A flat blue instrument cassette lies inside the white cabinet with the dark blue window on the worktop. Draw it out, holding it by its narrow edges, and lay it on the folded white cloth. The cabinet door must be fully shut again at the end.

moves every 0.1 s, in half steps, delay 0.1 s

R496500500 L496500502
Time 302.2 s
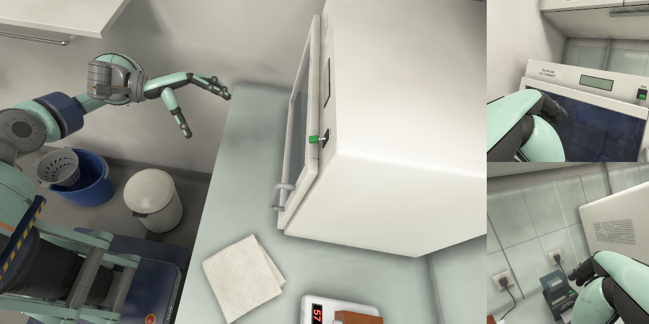C558 R468611194573558537556481419096t515488623i521606624m504606625r487607622e376637144 L486611347572553455432541439096t515512623i521394624m504394625r487393622e415653412

L504510496496498500500t500497501i500503501m500504500r500504500
L515528485490496503500t500493501i500507501m500507500r500507500
L523548472485494507500t500490501i500510501m500510500r500510500
L531562461479490510500t500489500i500510500m500511500r500510500
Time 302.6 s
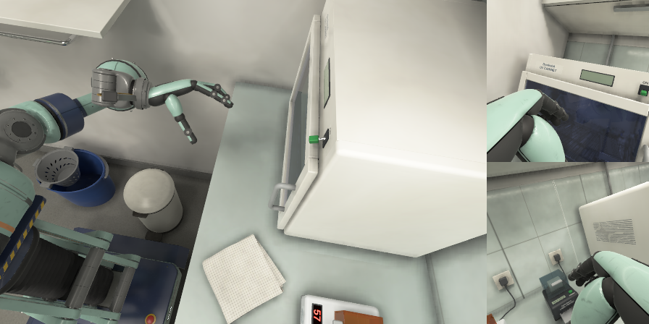C558 R467611194573558537556481419096t515488623i521606624m504606625r487607622e376637144 L489616345572552454433537436092t515507624i521400626m504399625r488399622e417655411

L534568455479488512500t500490500i500510500m500511500r500511500
L536568451479486512500t500490500i500510500m500511500r500511500
L533566449479484512500t500494500i500505500m500505500r500505500
L531568447481482512500t500494500i500504500m500505500r500505500
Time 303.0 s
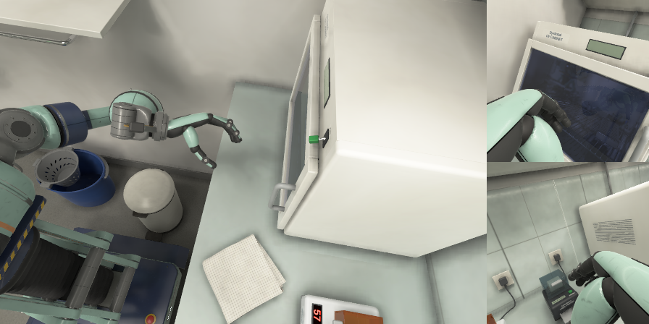C558 R468611194573558537556481419096t515488623i521606624m504606625r487607622e376637144 L497631335572551453437520425066t515494624i521413626m504413625r488413622e425666399

L529568447485480511500m500501500e535544420
L527570449487478511500t500488500i500506500m500504500e527538423
L524570456489476509500t499500500i500500499m500501500e519538428
L519570464493476509500t500494500i500504500m500503500e512534435
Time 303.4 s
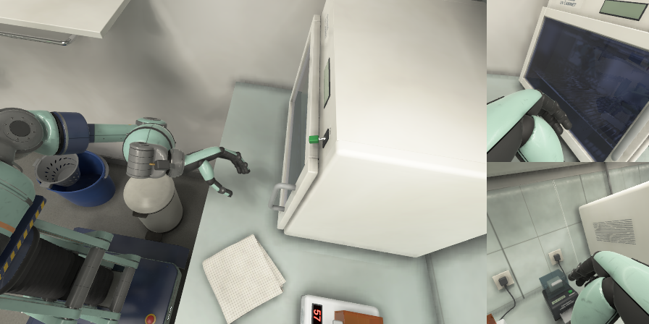C558 R468611194573558537556481419096t515488623i521606624m504606625r487607622e376637144 L505648322575552460451504413053t515485625i521418625m504417625r488416622e433678379

L514562475497480506500t500505500i500499500m500499500e505528447
L510550483498484504500m500499500e502520462
L505532491498488504500i500498500m500499500
L500512498
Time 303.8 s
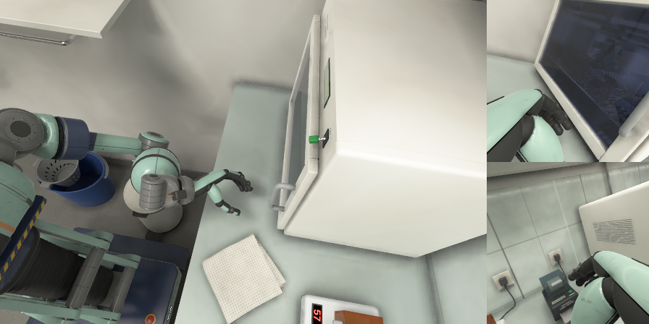C558 R468611194573558537556481419096t515488623i521606624m504606625r487607622e376637144 L508659318578554468461501408057t515489625i521417625m504416625r488416622e433682372

hold
hold
hold
hold
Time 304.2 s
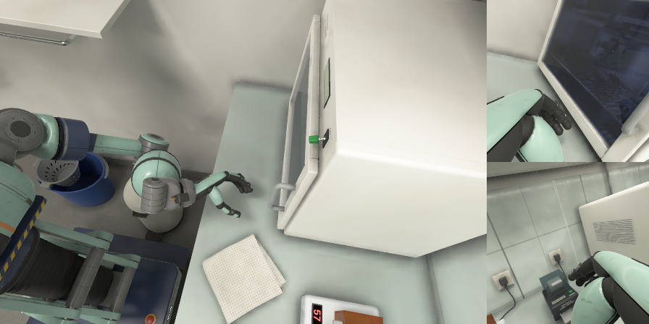C558 R468611194573558537556481419096t515488623i521606624m504606625r487607622e376637144 L508660318578555469463500407058t515490624i521417625m504416625r488416622e433683371

hold
L496496500
hold
hold
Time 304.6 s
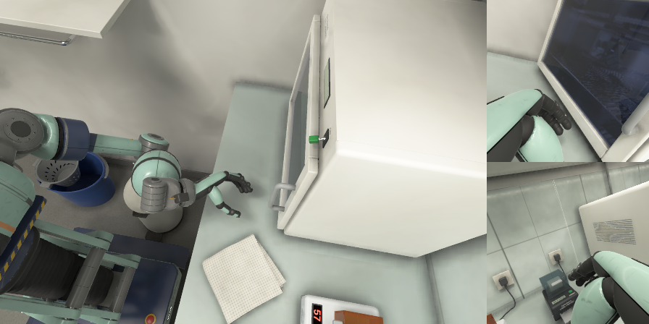C558 R468611194573558537556481419096t515488623i521606624m504606625r487607622e376637144 L508660318578555469463500407058t515490624i521417625m504416625r488416622e433683371

hold
Le496512482
Le487530463
Le479540448
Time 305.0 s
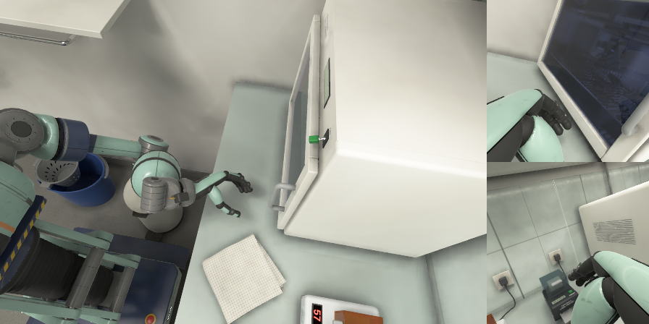C558 R468611194573558537556481419096t515488623i521606624m504606625r487607622e376637144 L508660318578555469463500407058t515490624i521417625m504416625r488416622e433684370

Le477542442
Le476540438
Le476536434
Le478530434
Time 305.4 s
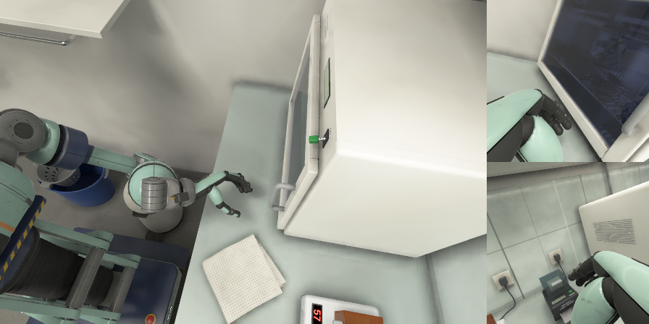C558 R468611194573558537556481419096t515488623i521606624m504606625r487607622e376637144 L508660318577555468462500407058t515490624i521417625m504416625r488416622e427693358

Le486518455
hold
L498498502
hold
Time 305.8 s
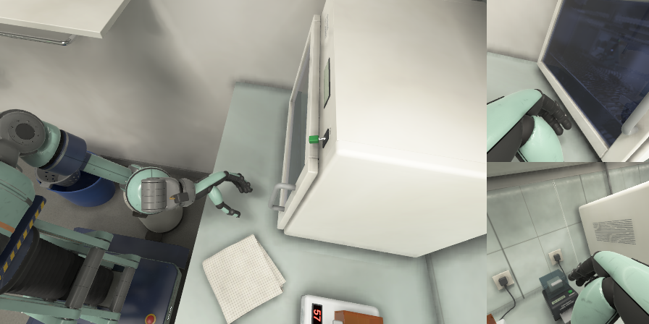C558 R468611194573558537556481419096t515488623i521606624m504606625r487607622e376637144 L508660318578555469462500407058t515490624i521417625m504416625r488416622e424697349

hold
hold
R496490500e519504506 L496490500e504490496
R496476500e519490506 L496476500e504478496
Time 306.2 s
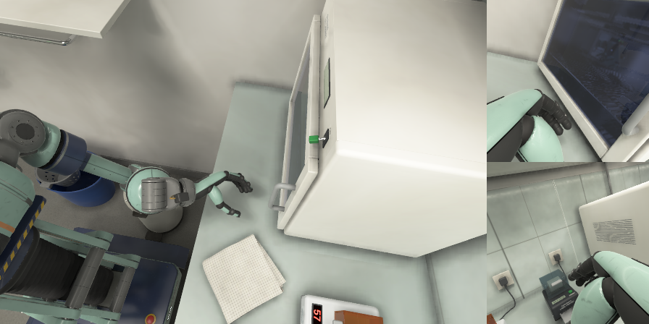C558 R468611194573558537556481419096t515488623i521606624m504606625r487607622e376637144 L508659318578555469463500407058t515490624i521417625m504416625r488416622e424697349

R496462500e516474504 L498462500e506462497
R496452500e519466506 L498452500e508454495
R496446498e523464506 L496446500e509452493
R498450500e523466506 L496450500e507454493
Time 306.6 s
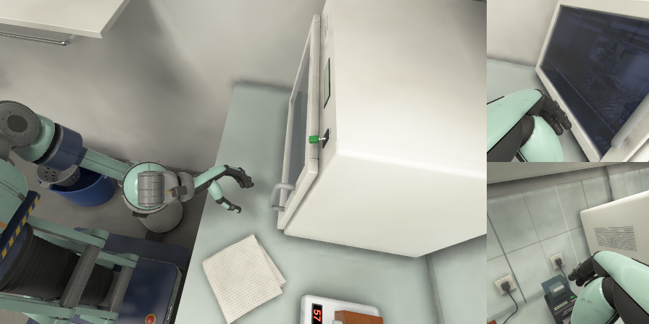C558 R467602194573558537556481419096t515488623i521606624m504606625r487607622e377631144 L508651318578555469463500407058t515490624i521417625m504416625r488416622e424690349

R498458500e517470506 L498458500e504456498
R496458500e517468506 L498458500e504456498
R494458499e516468504 L498458500e504456498
R496460498e514470505 L496458500e504458498
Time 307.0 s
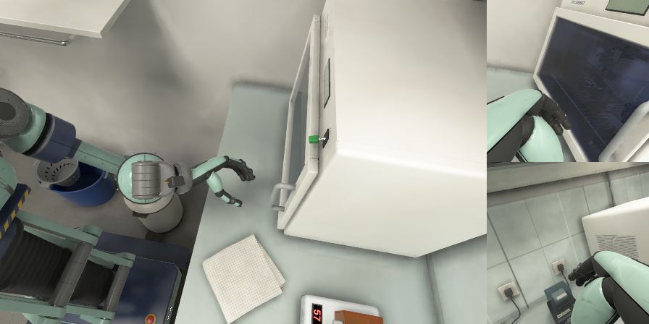C558 R468592194573558537556481419096t515488623i521606624m504606625r487607622e377621144 L508641318578555469463500407058t515490624i521417625m504416625r488416622e425681349

R496462500e514470505 L496460500e502458498
R496468500e511472505 L498468500e496462500
R496482500e509486505 L498484500e496474500
hold
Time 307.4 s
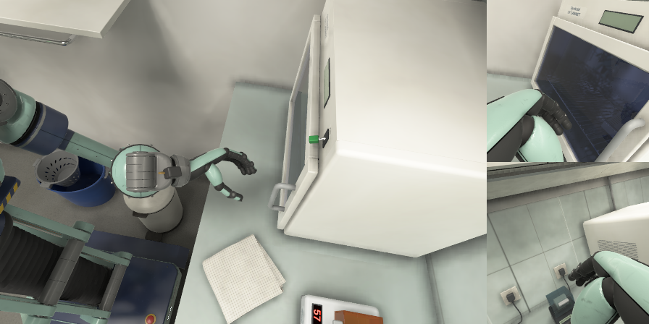C558 R468585194573558537556481419096t515488623i521606624m504606625r487607622e377612144 L508634318578554469463500407058t515490624i521417625m504416625r488416622e424672349

hold
L498496500
hold
Lt500499500i500501500m500501500r500501500
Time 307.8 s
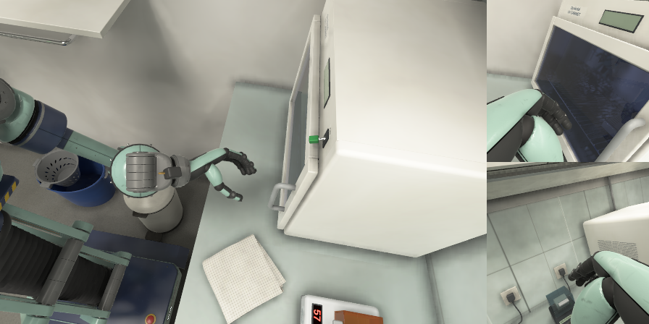C558 R468586194573558537556481419096t515488623i521606624m504606625r487607622e376611144 L508634318578555469463500407058t515490624i521417625m504416625r488416622e423671349

L508502495t500496500i500504500m500504500r500504500
L523512486t500492500i500508500m500508500r500508500
L536516479t500490500i500510500m500510500r500510500
L542516476t500489500i500511500m500511500r500511500e523484492
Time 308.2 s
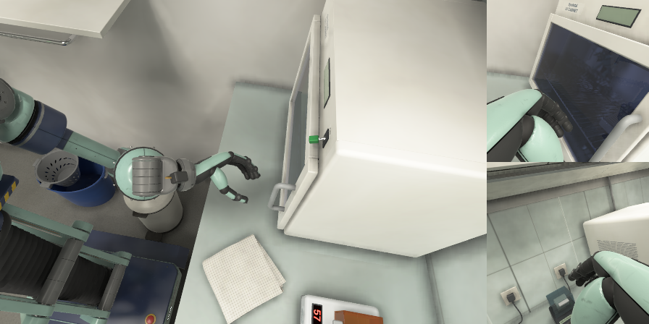C558 R467585194573558537556481419096t515488623i521606624m504606625r487607622e376611144 L513637316578555469463500407044t515483625i521424625m504424625r488423622e424671347

L542510478t500499500i500501500m500501500r500506500e535474507
L541500482t501491498i500506499m500503499r500505500e536472503
L533498487t500499500i500502500m500502500r500501500
L523496490t500497500i500504500m500505500r500502500
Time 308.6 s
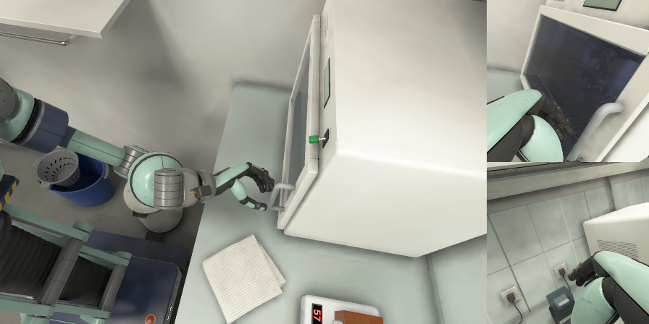C558 R468585194573558537556481419096t515488623i521606624m504606625r487607622e376611144 L522638312578555469463500407031t516476624i521430625m504428625r488431622e429667348

L511496493t500496500i500502500m500501500
Lt500501500i500499500
Lt500501500i501500500m499500500
Lt500492498i500505499m500504499
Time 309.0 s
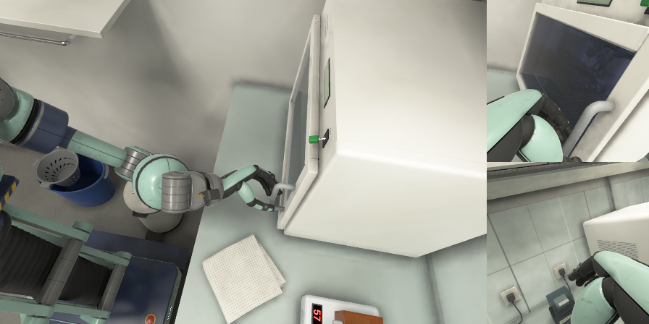C558 R468585194573558537556481419096t515488623i521606624m504606625r487607622e376611144 L525638310578555469463500407028t515474624i521432625m504431625r488432622e431666347

Lt500501500i500499500m500500501
Lt500499500i500502500m500502500r500504500
Lt500499501i500503500m500504500r500505500
Lt500497501i500504501m500505500r500505500
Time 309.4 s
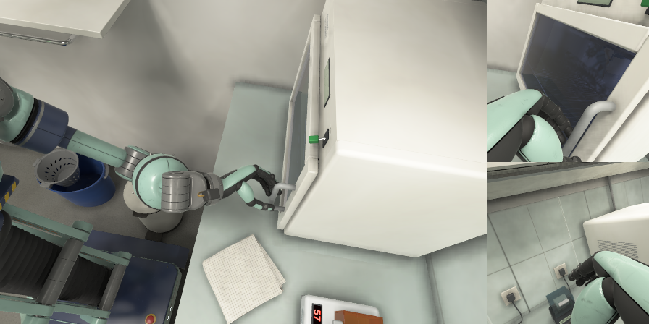C558 R468585194573558537556481419096t515488623i521606624m504606625r487607622e376611144 L525638311578555469463500407024t515473624i521434625m504433625r488434622e431666347

Lt500497500i500504500m500505500r500505500
Lt500496500i500504500m500505500r500505500
Lt500496500i500506500m500505500r500505500
Lt500496500m500505500r500505500
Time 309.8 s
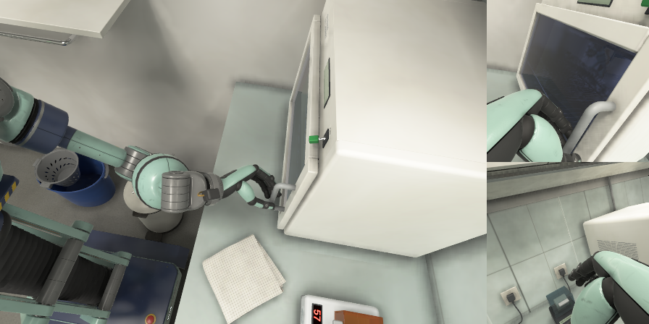C558 R468585194573558537556481419096t515488623i521606624m504606625r487607622e376611144 L525638311578555469463500407012t516468624i521440625m504440625r488441622e431666347

Lt499496500i500505500m501500500r500505500
Lt499496500i500506500m500499500r500505500
Lt499500500i500506500r500505500
Lt501491497i499506497m500504498r500503500
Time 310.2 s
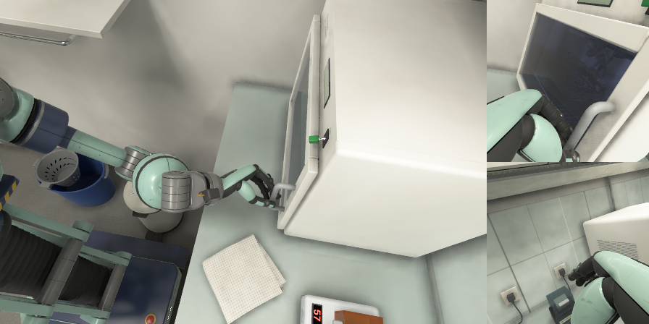C558 R468585194573558537556481419096t515488623i521606624m504606625r487607622e376611144 L525638311578555469463500407008t515465625i521444626m504440626r488447622e431666347

Lt502480492i499512494m500508497
Lt504470486i498517491m500510496
Lr501504498
L486498503497504494500r501507497
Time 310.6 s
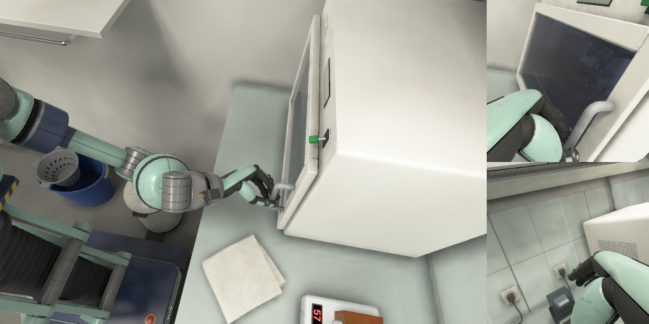C558 R468585194573558537556481419096t515488623i521606624m504606625r487607622e376611144 L525638311578555469463500407004t515462624i519446625m503442625r487447622e431666347

L473500509495508488500
L457502514490514483500
L447502517488518479500
L440502522486518475500e432530565
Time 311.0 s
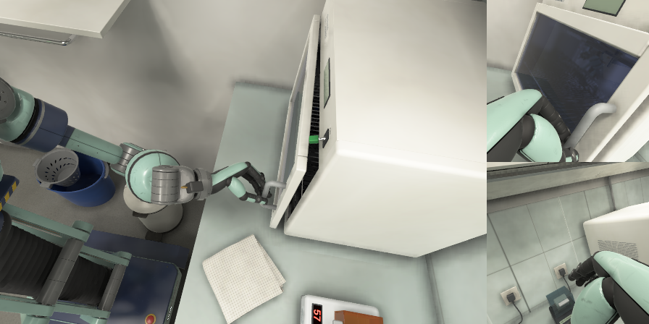C558 R468585194573558537556481419096t515488623i521606624m504606625r487607622e376611144 L519638312580546461455501411004t515463624i517446625m503443624r487447622e425670352

L436504524481520474500e420526574
L432504526479522472500e409522575
R496498498 L429504531477520472500t504471487m501506498e402516571
L429504533476520474500
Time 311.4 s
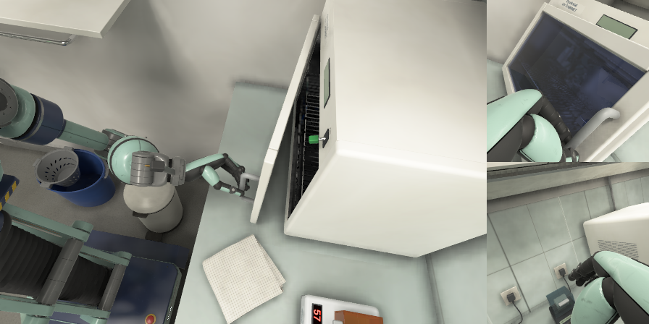C558 R468585194573558537556481419096t515488623i521606624m504606625r487607622e376611144 L506638317579526445442501418004t515464624i517446625m503444624r487447622e407676368

L429504533476520474500t503470486r501506498
L427504537473520472500r501504499
L423504541471520473500m501504499r502506498
L418504552472518475500r502510496e377488513
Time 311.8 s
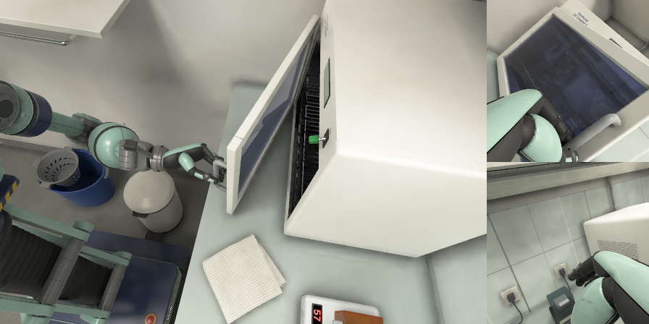C558 R468585194573558537556481419096t515488623i521606624m504606625r487607622e376611144 L491639325572501431431501428003t514463624i517446625m504444624r487444623e381676382

L413502562474514478500
L414502574476510480500t503477490i503517493m500505498r501506497
L419502578478508482500i503518492m500505497r501504498
L423504581483504486500t505477490i503515494r500499501
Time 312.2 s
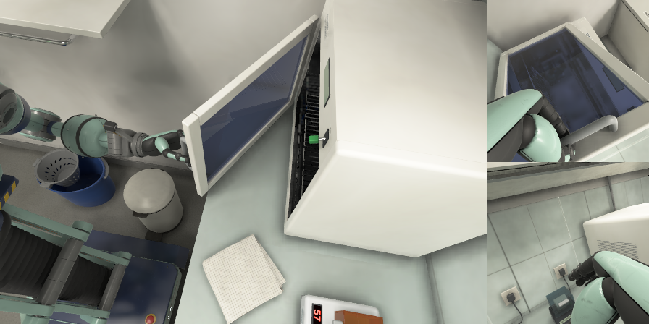C558 R467585194573558537556481419096t515488623i521606624m504606625r487607622e376611144 L470638340562476425423500436000t514457622i517448624m504449623r489453619e342670380

L425504583487502489500t505477489m500504498
L430502587491498493500i501516493
L434498590493496493500i498518492m500504499
L436496592493494495500t503479489r500501500e465476489
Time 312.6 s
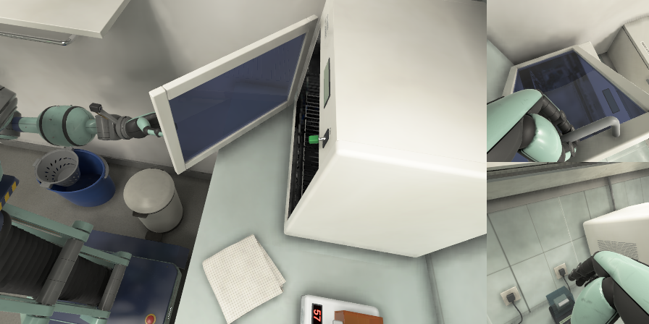C558 R468585194573558537556481419096t515488623i521606624m504606625r487607622e376611144 L457639356561468427423500436000t516454621i524447625m504450622r488452620e327663376

L440496594496494496500i496519492e473480492
L447498595498492496500e484482501
L451500597498492496500t503480490m501504498e491486509
L455498601498492496500e499490516
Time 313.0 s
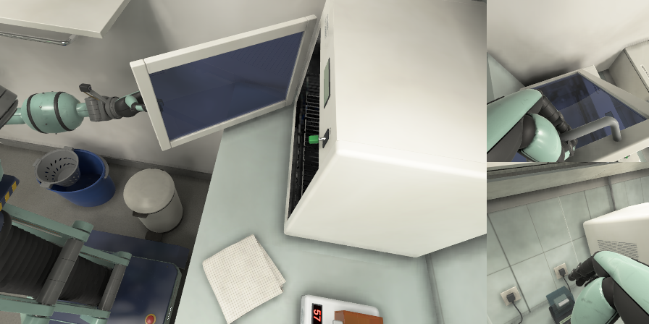C558 R468585194573558537556481419096t515488623i521606624m504606625r487607622e376611144 L446639377563465431426500433000t515452621i520444626m504450623r488453620e317655373

L457498602500492498500e504490522
L463498596500492498500t503481490i499523490e511494527
L470498583500492498500m500505498
L476498563
